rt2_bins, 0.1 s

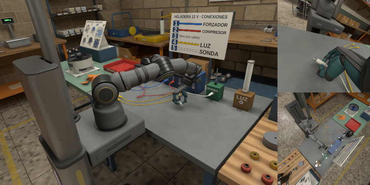R 463 -76 24, -22 -30 -93, -81 59 -1, 3, tips 15 27 90, 16 48 91, 5 36 56. Base. Camera -266 -611 573, 56 69 -46, 74 -67 -9

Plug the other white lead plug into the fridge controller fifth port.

0 132 129 132 129 126 147 255 128 129 129 128 128 128 128 128 127 128 128 128
